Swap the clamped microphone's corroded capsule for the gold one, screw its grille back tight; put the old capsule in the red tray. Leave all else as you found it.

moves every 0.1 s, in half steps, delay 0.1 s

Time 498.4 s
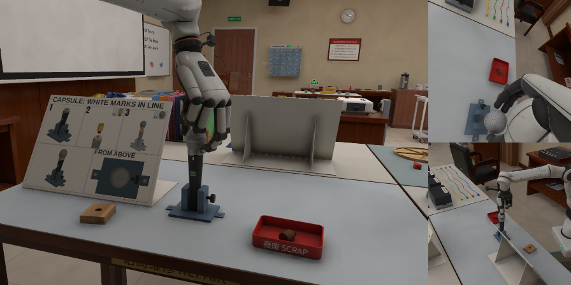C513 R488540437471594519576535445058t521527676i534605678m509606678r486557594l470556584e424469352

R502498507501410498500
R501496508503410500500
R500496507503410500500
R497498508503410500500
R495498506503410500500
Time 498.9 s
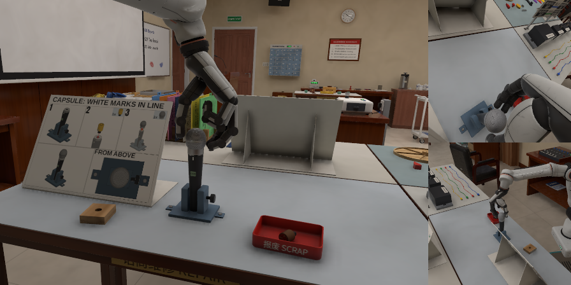C513 R489540438466594490591535523058t521527676i534605678m509606678r486557594l470556584e422468347

R495498506504412501500
R494496505504416501500
R495498504503416502500
R493498502502414501500
R490498503502416501500
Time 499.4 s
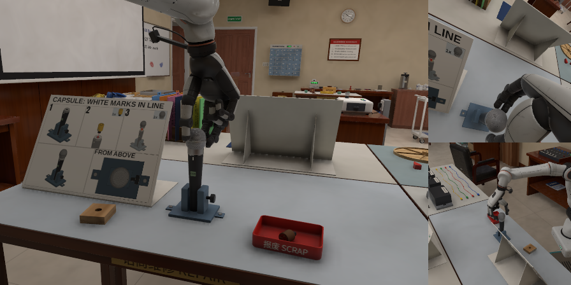C513 R488539439485594469543535583058t521527676i534605678m509606678r486557594l470556584e425468348

R490496500503416502500
R491500498500414503500
R492498497500414503500
R492498497500424503500
R494498495500440503500
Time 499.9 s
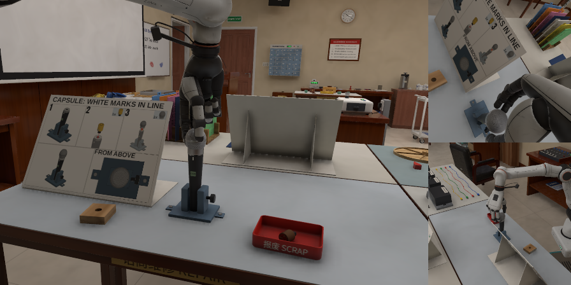C513 R488540439513594468469535589058t521527676i534605678m509606678r486557594l470556584e429471352

R495500496498462503500
hold
R498498499499498502500
hold
hold
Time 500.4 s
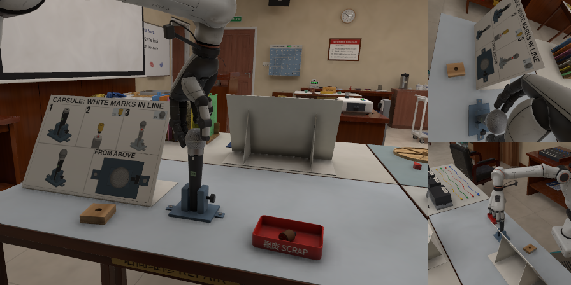C513 R487540439521594473443535575058t521527676i534605678m509606678r486557594l470556584e431472355

Rt501505500i500495500m500495500
R501498498500502500500
Rm500495500
R498498499502504501500t500499500i500495500m500495500
Rt499500500i500499500m500499500
